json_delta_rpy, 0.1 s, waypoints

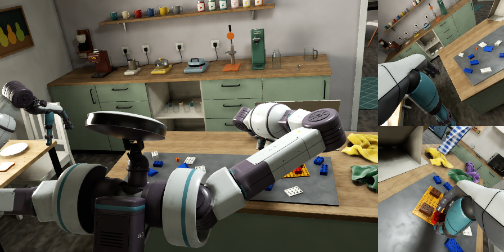R 713 -380 99, 0 0 -100, 24 -97 0, 27, tips 21 34 153, 34 81 155, 9 81 154. L 361 460 395, 0 0 -100, -100 0 0, 119, tips 21 14 152, 30 -130 154, 6 -130 154. Base. Camera -707 -503 962, 85 31 -42, 28 -95 -13

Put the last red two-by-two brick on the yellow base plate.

{"right": {"position": {"x": -4.9, "y": -40.1, "z": -14.9}, "rotation": {"roll": 0.1, "pitch": 0.1, "yaw": 3.0}, "grip": 0.10, "thumb": {"thumb_x": 2.2, "thumb_y": 13.3, "thumb_z": -3.1}, "index": {"index_x": -1.0, "index_y": -7.0, "index_z": -1.6}, "middle": {"middle_x": -0.4, "middle_y": -6.0, "middle_z": -2.0}}, "left": {"position": {"x": 0.4, "y": -0.9, "z": 0.2}, "rotation": {"roll": 0.1, "pitch": 0.0, "yaw": 0.1}, "index": {"index_x": 0.0, "index_y": 0.1, "index_z": 0.0}, "middle": {"middle_x": 0.0, "middle_y": 0.1, "middle_z": 0.0}}, "base": {"forward": -0.3, "left": -0.4, "turn_left": 0.0}}
